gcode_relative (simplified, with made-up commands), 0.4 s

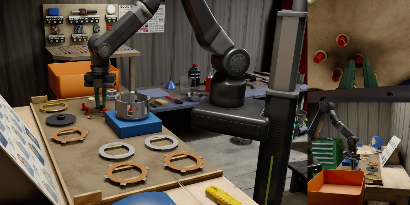R 464 319 924, 0 0 -100, -94 -35 0, 14. Base. Camera -251 1359 1357, 41 -86 -32, -90 -43 2

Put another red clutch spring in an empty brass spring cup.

G91 G1 X-9.2 Y1.6 Z42.4 A0.0 B0.0 C0.0 S11.7
